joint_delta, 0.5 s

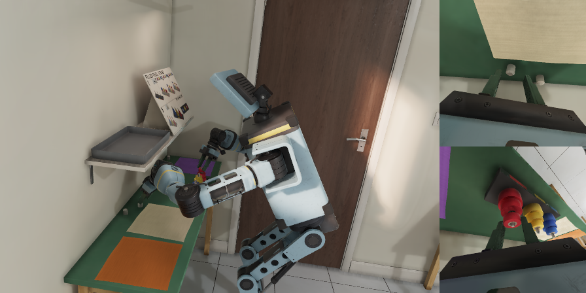R joints 42 51 -14 136 62 -88 -1, 416 -233 105, 33 38 -87, -76 65 0, 35. L joints 94 28 -76 90 47 -71 47, 629 103 52, 46 -13 -88, 26 96 -1, 47. Torso joints 370. Base. Camera 162 1384 804, 10 -94 -33, -99 -13 9

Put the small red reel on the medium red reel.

R482498494492484517489495 L500500500499500500500500 B500500500
